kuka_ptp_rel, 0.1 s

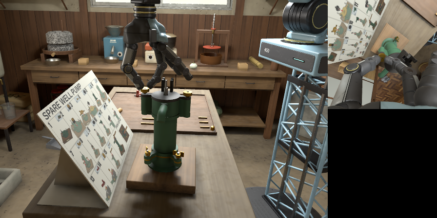R joints -9 39 15 91 -12 51 -163, 745 242 1173, 0 0 -100, -98 -20 0, 9, tips 0 -17 175, 30 125 157, 0 15 177, -30 125 157. Torso joints 707. Base. Camera 859 985 1392, -21 -90 -37, -98 21 2

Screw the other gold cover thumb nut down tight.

PTP_REL {A1 -1.44, A2 -0.28, A3 -2.09, A4 0.09, A5 1.78, A6 -0.19, A7 8.23}
GRIP(9.2)
